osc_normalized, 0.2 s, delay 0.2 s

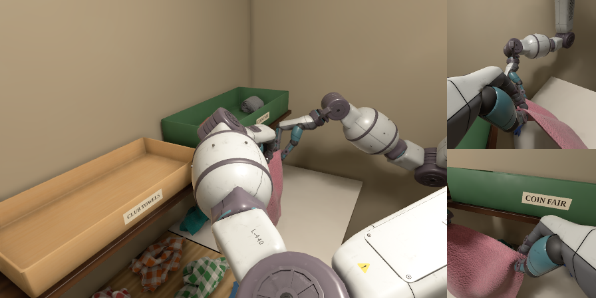R 635 -95 1058, 11 46 -88, 98 6 16, 0, tips 22 48 154, 30 67 156, 6 64 155. L 602 92 1121, 18 -41 -90, 18 91 -38, 0, tips 22 -49 152, 30 -68 154, 6 -67 153. Base. Camera 200 774 1518, 57 -71 -41, -79 -61 -5

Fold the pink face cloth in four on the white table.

[-0.011, -0.033, 0.103, -0.105, -0.066, -0.013, 1.00, 0.000, 0.000, 0.000, 0.000, 0.000, 0.000, 0.000, 0.000, 0.000, 0.013, 0.020, -0.036, -0.028, 0.021, -0.003, 1.00, 0.000, 0.000, 0.000, 0.000, 0.000, 0.000, 0.000, 0.000, 0.000, 0.000, 0.000, 0.000]
